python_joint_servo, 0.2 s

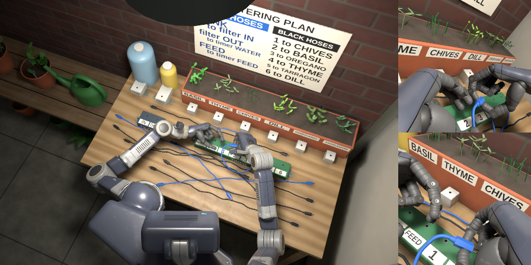R joints -10 45 -31 75 35 -70 19, 526 150 949, -17 36 -92, 85 52 5, 2, tips 18 34 106, 19 56 108, 6 45 63, -10 42 56, -22 42 51. L joints 86 56 -92 93 119 -48 6, 484 209 982, -2 -92 -39, -100 1 3, 32, tips 15 -23 124, 23 -70 125, 7 -70 125, -10 -40 66, -22 -39 60. Torso joints 591. Base. Camera -24 -114 2372, 33 27 -91, 61 -79 -2
right.servo_j([-0.176, 0.789, -0.538, 1.315, 0.605, -1.221, 0.337])
right.gripper.move(0.002)
right.move_thumb(0.018, 0.034, 0.106)
right.move_index(0.019, 0.056, 0.108)
right.move_middle(0.006, 0.045, 0.063)
right.move_ring(-0.010, 0.042, 0.056)
right.move_little(-0.022, 0.042, 0.051)
left.servo_j([1.504, 0.970, -1.603, 1.620, 2.077, -0.831, 0.098])
left.gripper.move(0.032)
left.move_thumb(0.015, -0.023, 0.124)
left.move_index(0.023, -0.070, 0.125)
left.move_middle(0.007, -0.070, 0.125)
left.move_ring(-0.010, -0.040, 0.066)
left.move_little(-0.022, -0.039, 0.060)
torso.move(0.591)
base.move(0.000, 0.000, 0.000)

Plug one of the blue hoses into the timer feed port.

right.servo_j([-0.176, 0.751, -0.523, 1.351, 0.575, -1.193, 0.403])
right.gripper.move(0.000)
right.move_thumb(0.018, 0.040, 0.104)
right.move_index(0.020, 0.050, 0.104)
right.move_middle(0.006, 0.046, 0.063)
right.move_ring(-0.010, 0.042, 0.057)
right.move_little(-0.021, 0.042, 0.050)
left.servo_j([1.471, 0.991, -1.586, 1.614, 2.078, -0.836, 0.113])
left.gripper.move(0.027)
left.move_thumb(0.015, -0.025, 0.124)
left.move_index(0.023, -0.068, 0.125)
left.move_middle(0.007, -0.069, 0.125)
left.move_ring(-0.010, -0.041, 0.065)
left.move_little(-0.021, -0.039, 0.060)
